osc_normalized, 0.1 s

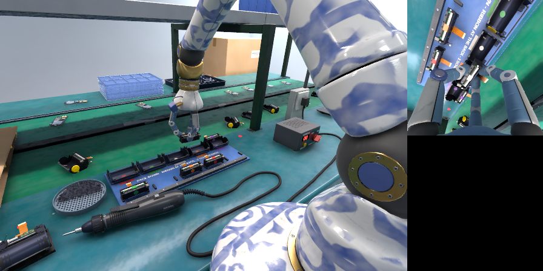R 561 -76 89, 1 7 -100, 100 -4 0, 17, tips 0 -20 147, 12 9 145, -12 9 145. Base. Camera 41 283 399, 69 -57 -44, -63 -78 3

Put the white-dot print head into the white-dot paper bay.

[0.069, 0.084, -0.006, 0.020, -0.001, 0.000, 0.97, 0.000, 0.000, 0.000, 0.000, 0.000, 0.000, 0.000, 0.000, 0.000, 0.000, 0.000, 0.000]
